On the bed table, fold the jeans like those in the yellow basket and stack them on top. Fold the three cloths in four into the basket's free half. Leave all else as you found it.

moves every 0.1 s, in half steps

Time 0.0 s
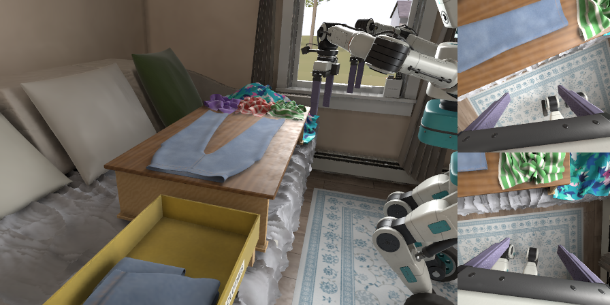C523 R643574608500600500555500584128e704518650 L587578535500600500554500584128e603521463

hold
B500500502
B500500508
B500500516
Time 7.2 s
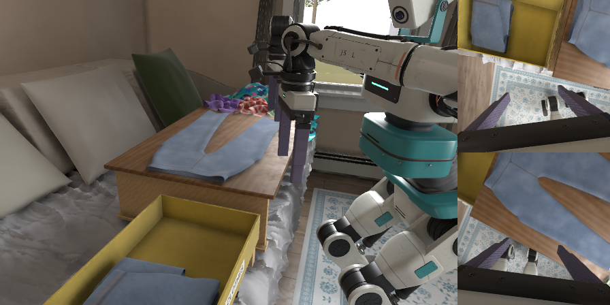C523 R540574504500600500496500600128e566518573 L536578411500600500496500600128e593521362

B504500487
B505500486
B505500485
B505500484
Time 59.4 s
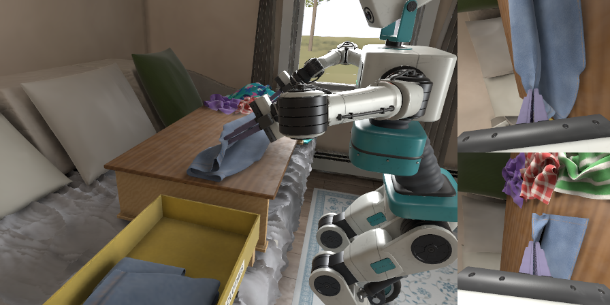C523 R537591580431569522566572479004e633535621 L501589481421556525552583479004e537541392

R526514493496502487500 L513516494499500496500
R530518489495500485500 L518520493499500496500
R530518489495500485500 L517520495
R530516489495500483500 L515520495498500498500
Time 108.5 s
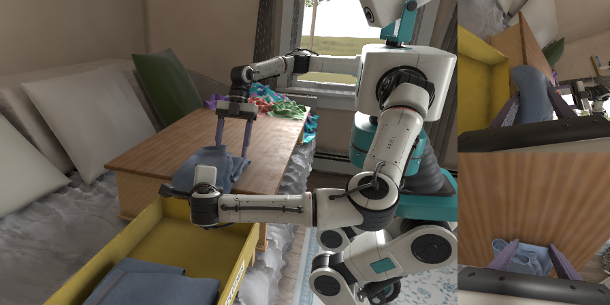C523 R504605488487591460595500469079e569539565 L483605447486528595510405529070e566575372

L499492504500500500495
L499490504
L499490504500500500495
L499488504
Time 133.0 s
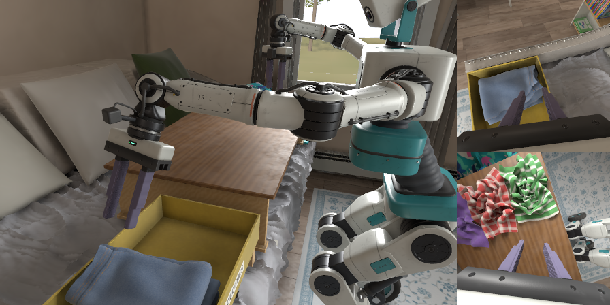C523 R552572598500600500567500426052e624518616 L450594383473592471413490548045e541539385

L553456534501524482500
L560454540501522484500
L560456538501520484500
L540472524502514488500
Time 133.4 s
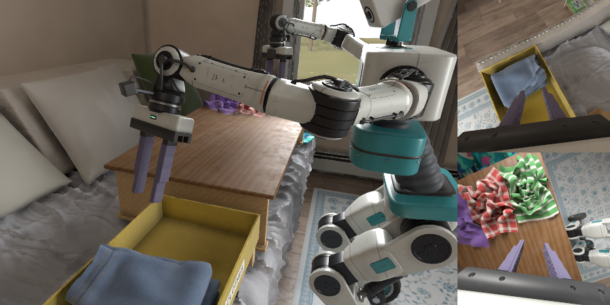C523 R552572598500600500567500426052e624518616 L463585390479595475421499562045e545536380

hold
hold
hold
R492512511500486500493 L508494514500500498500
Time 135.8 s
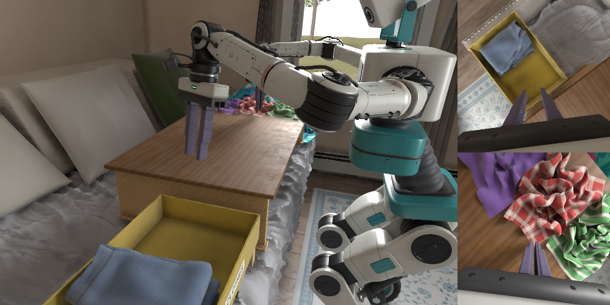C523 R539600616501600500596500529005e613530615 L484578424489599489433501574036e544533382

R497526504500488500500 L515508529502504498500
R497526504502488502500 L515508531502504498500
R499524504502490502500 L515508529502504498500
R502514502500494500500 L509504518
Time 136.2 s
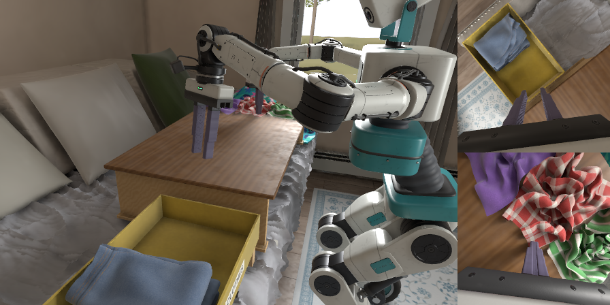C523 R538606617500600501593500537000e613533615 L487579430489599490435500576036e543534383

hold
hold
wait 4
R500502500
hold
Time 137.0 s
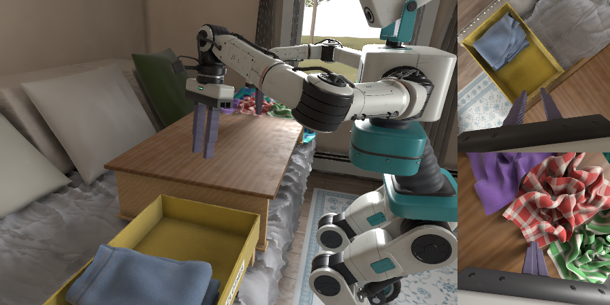C523 R538606617500600500593500537000e613533615 L487579430490599491435500576036e542534383

R500504500
hold
hold
hold
R500502500
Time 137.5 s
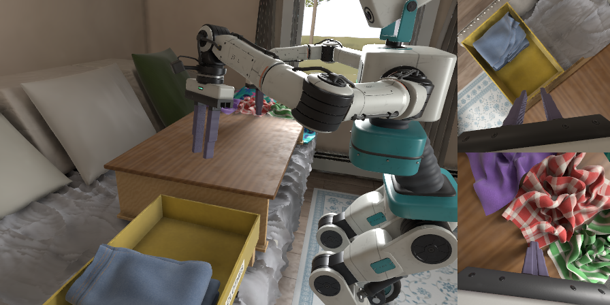C523 R538606617500600500593500537000e613533615 L487579430490599491435500576036e542534383

hold
R498502498
R497502493
R498502489
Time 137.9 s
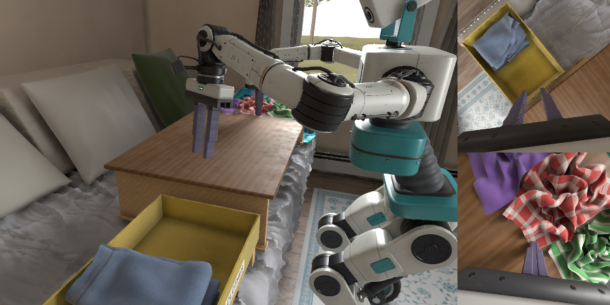C523 R538607616500600500593500537000e613533615 L487579430490599491435500576036e542534383

R496500487
R493500482
R492502478
R492502476
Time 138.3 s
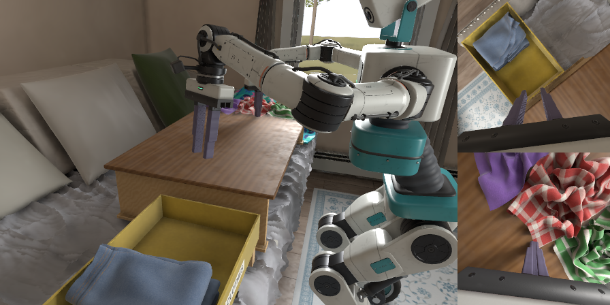C523 R537607612500600500593500537000e612533615 L487579430490599491435500576036e542534383

R491502472
R490502468
R488502465
R487502461
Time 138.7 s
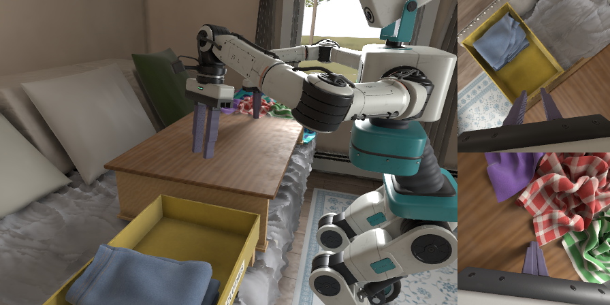C523 R534608605500600501593500537000e609533613 L487579430490599491435500576036e542534383

R488502457
R486504455
R484504452
R483504448
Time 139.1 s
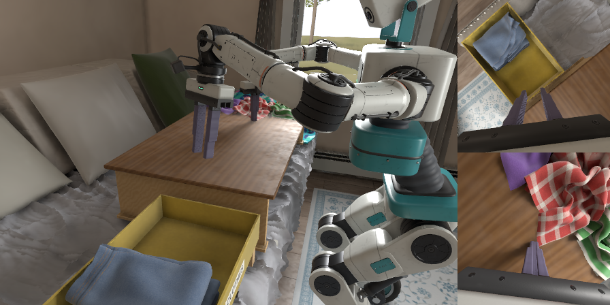C523 R531608594500600501593500537000e605533611 L487579430490599491435500576036e542534383

R482504444
R481504439
R479504437
R480504435
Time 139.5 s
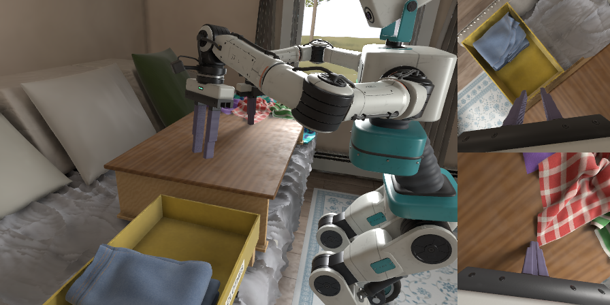C523 R526608581500600501593500537000e598533607 L487579430490599491435500576036e542534383

R478504433
R477504429
R475504426
R476504424
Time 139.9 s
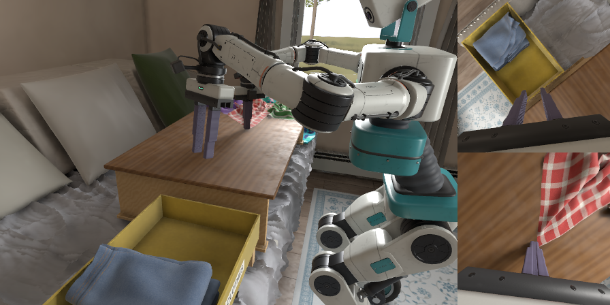C523 R521608565500600501593500537000e589533599 L487579430490599491435500576036e542534383

R474504420
R473504418
R471504415
R472504411
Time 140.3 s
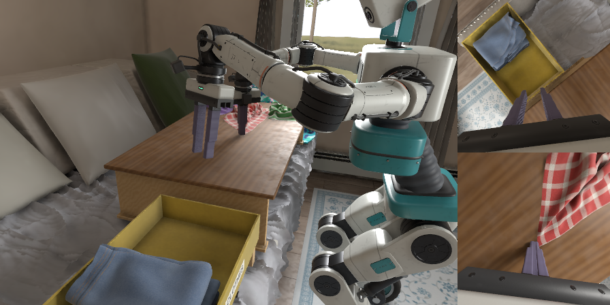C523 R515608547500600501593499537000e580534588 L487579430489599491435500576036e542534383

R470504409
R471504407
R469504405 L500502500
R467504402
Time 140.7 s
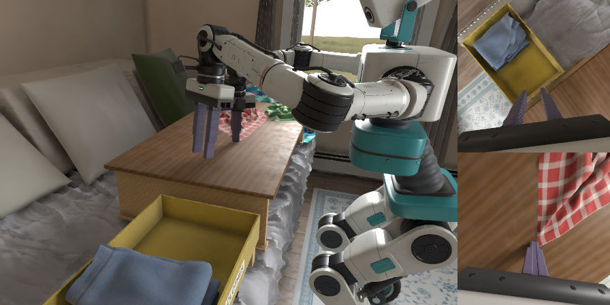C523 R509608527501600501593499537000e571535571 L487579430489599491435500576036e542534383

R474504424
R489504463
hold
hold
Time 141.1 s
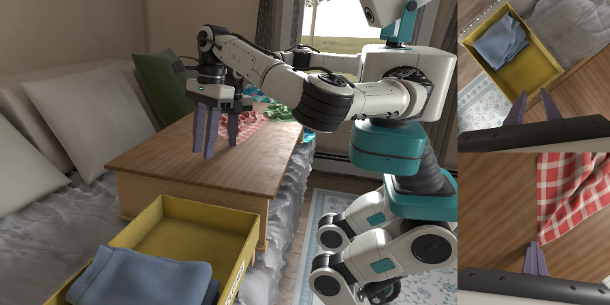C523 R507608519500600501593500537000e568535562 L487579431489599491435500576036e542534383

hold
R500490502 L501502506500500500496
R501474504 L501504514500500500494
R502468509 L502504523
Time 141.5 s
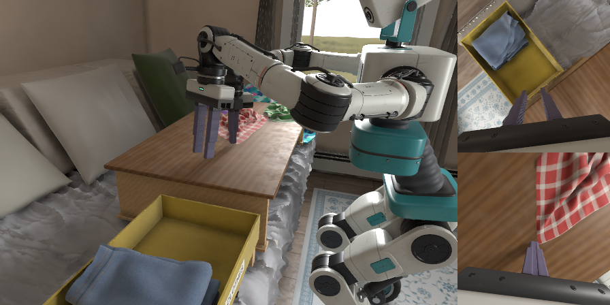C523 R507604520500600501593500537000e568534562 L487580433490599491435500576036e542534384

R506470511500500500510 L505504527500502500500
R510474520500500500507 L506508534500508498500
R516474532500500500510 L509510540503514494500
R523478549 L511510551503516494500
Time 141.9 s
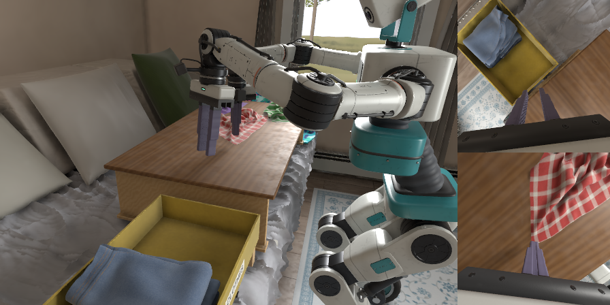C523 R510598525500600501593500537000e570531568 L489582441491599492441501581030e539534388

R531480563498500500515 L513512559503516494500e482496529
R537480576 L516514566503518494500
R541480585500500498520 L517512572505518495500
R544482590 L518514577505516495500
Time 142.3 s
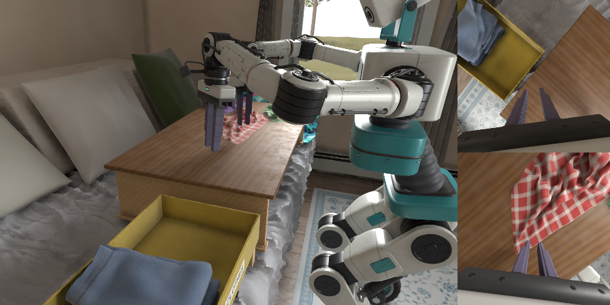C523 R518594543499600500593501537020e578528585 L492585456495600496452501588030e535534395

R546484592500500498505 L517516581503516494500
R546486590 L519516583503516494500
R543486583498498500505 L519514581503516494500
R539488572 L520514579505516495500e484500552
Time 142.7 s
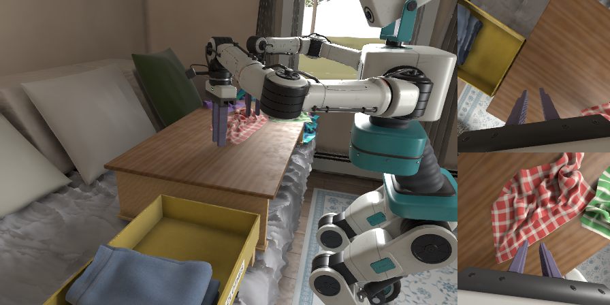C523 R528591562499600499593502538030e591527600 L496588474499600498464501593030e530536407

R537492564500500498500 L520514579505516497500
R533494553e541494530 L518512577502514498500
R530492544e538494525 L519512581500512498500
R531492542500498498500e536498523 L523512586500510500500
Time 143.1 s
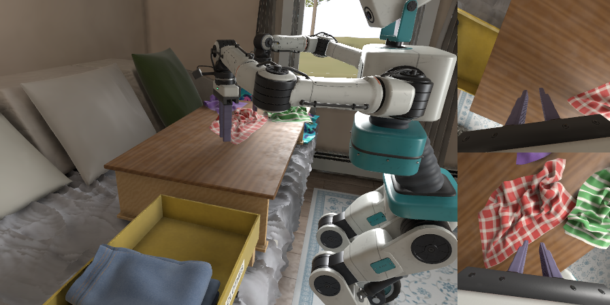C523 R535589573499600499592501538030e601527608 L501591492501600499473501596030e527536421

R531494540e538502523 L524512588502510502500
R530496536500498500500e537500521 L524510588502510500500
R528494534 L522510588500510500500
R525496531500498498500 L521512581500510500500
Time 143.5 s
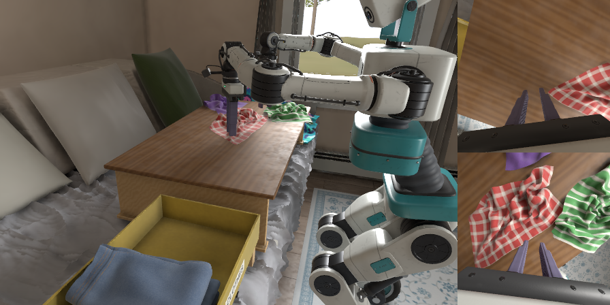C523 R542588582499600499592501539030e610527613 L506593511501600499481501598030e527537439

R522498524 L519512571502510500500
R515498515 L514512556502510502500
R510498510500498500500 L510510543502510502500
L507510530
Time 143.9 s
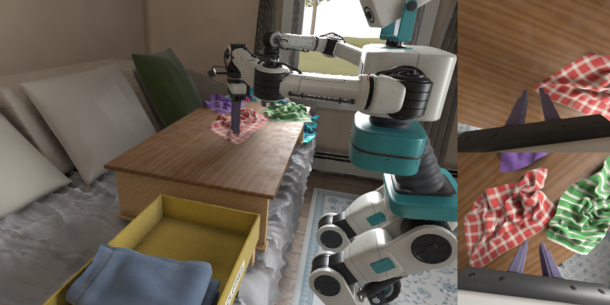C523 R545587585500600499591501541030e614527615 L509596523500600500488500599030e529538451

R502500502 L504510521
L503512517
L502512513
L502512509
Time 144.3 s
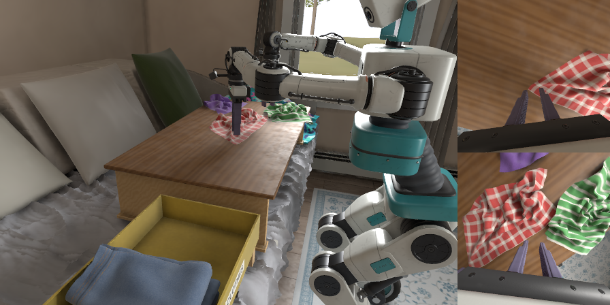C523 R545587585500600499591500541030e614527615 L510598526500600500488500599030e530539454

L501510506
hold
L500502500
hold
L500500500
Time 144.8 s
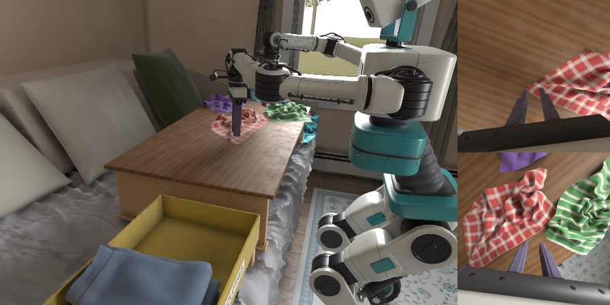C523 R545587585500600499591500541030e614527615 L510599527500600500488500599030e530540455

L500502500
L502508502500502500500
L501518504500506500500
L501522506500506500500
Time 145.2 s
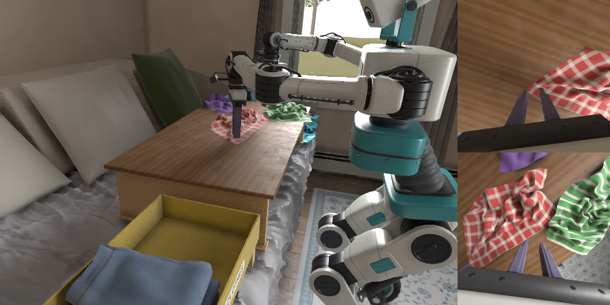C523 R545587585500600499591500541030e614527615 L510602527500600500491500600030e530541455

L501522506500506500500e501502506
L503520507500506500500
L501518506500506500500
L499512504
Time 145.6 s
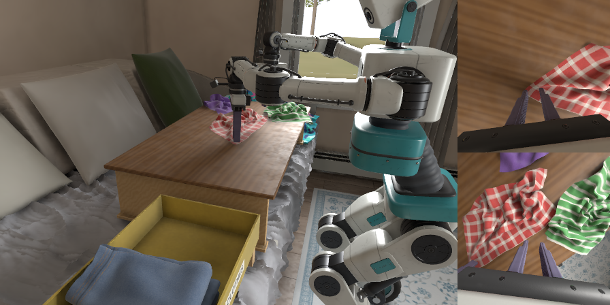C523 R545587585500600499591500541030e614528615 L510606529500600500495500600030e531542457

hold
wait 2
L500502498
hold
L500504500
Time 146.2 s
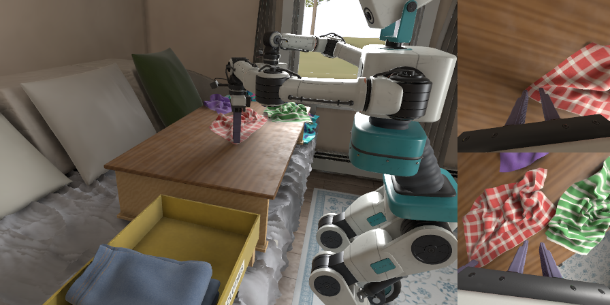C523 R545587585500600499591500541030e614528615 L510607529500600500495500600030e531542456

hold
L500504500
L500504500
L500504500500500500495
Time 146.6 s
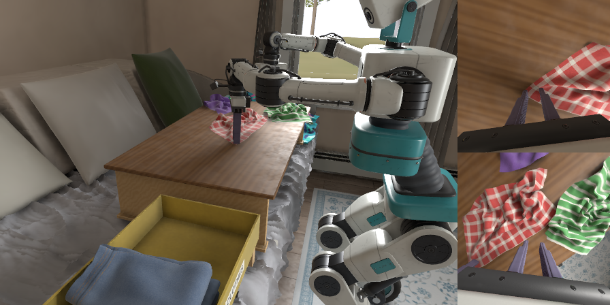C523 R545587585500600499591500541030e614528615 L510608529500600500495500600030e531543457

L500504502
L499504504500500498490
L501506504
L501506506500500500494
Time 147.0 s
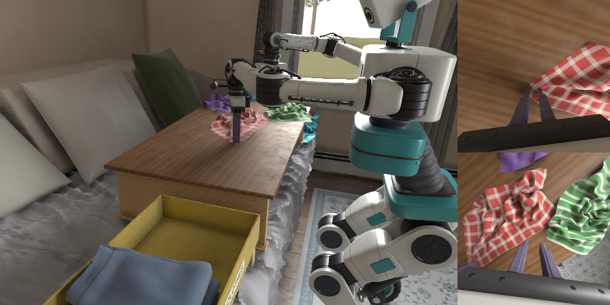C523 R545587585500600499591500541030e614528615 L510608529501600500495500600020e531543457

L500506508
L500506508500500500495
L500506508
L500506508500500500497
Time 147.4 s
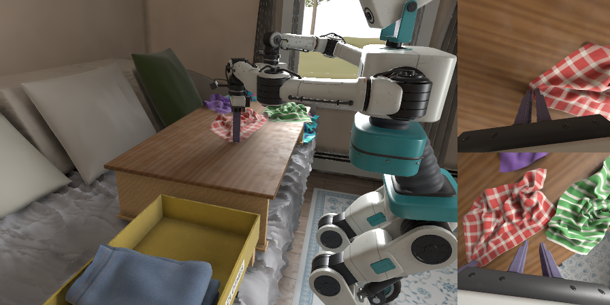C523 R545587585500600499591500541030e614528615 L510608531500600500495500600010e532543459

hold
L499506506500500500495
hold
hold
